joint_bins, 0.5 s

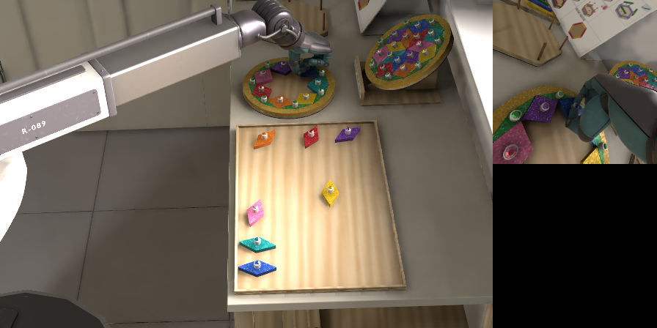R joints -46 89 264 3 -52 -4, 628 632 17, 1 0 -100, 65 76 1, 0, tips 18 36 104, 19 59 104, 6 33 77, -8 30 70, -17 31 62. Torso joints 511. Camera 874 -870 1154, -19 70 -68, 97 22 -4

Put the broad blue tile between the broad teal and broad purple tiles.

128 127 129 128 129 128 0 128 128 128 128 128 128 128 128 128 128 128 128 128 128 128 128
